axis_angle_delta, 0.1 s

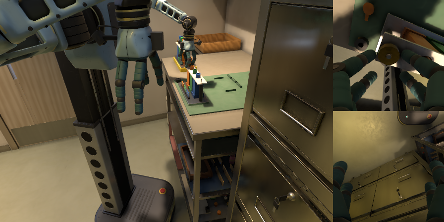R 303 -329 1209, 0 0 -100, 0 100 0, 112, tips 19 -66 131, 19 66 131, -19 66 131, -19 -66 131. L 235 451 1006, -6 -6 -100, 72 -70 0, 34, tips 19 25 131, 19 -25 131, -19 -25 131, -19 26 131. Base. Camera 477 -694 1402, -27 81 -52, 96 28 -6

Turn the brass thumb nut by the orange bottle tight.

right position: 0.0 0.0 0.0
left position: 0.1 0.0 0.2; gripper: 2.4; thumb: 0.0 -0.6 0.0; index: 0.0 0.4 0.0; middle: 0.0 0.5 0.0; ring: 0.0 -0.5 0.0
